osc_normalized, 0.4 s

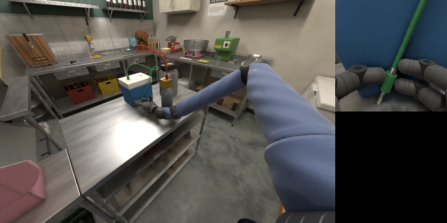R 919 41 884, 86 49 -11, 44 -84 -33, 14, tips 0 -19 158, 15 19 161, -15 16 160. Base. Camera 141 -22 1343, 78 -16 -60, -20 -98 0

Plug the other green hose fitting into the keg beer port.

[-0.003, 0.010, 0.011, 0.002, -0.032, 0.000, 0.84, 0.000, 0.000, 0.000, 0.000, -0.023, -0.005, 0.000, -0.009, -0.006, 0.000, 0.000, 0.000]
